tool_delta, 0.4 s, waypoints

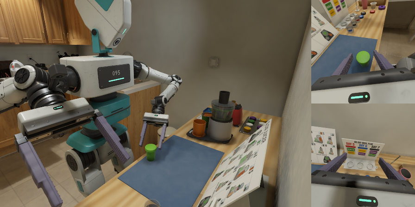R -110 229 254, 64 57 -51, -62 0 -78, 128. L -21 453 699, -19 60 -78, -97 -1 24, 82. Base. Camera 531, 0 33 95, 100 -1 0

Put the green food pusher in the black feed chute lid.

R500500500 L499499503500500500467 B500500500
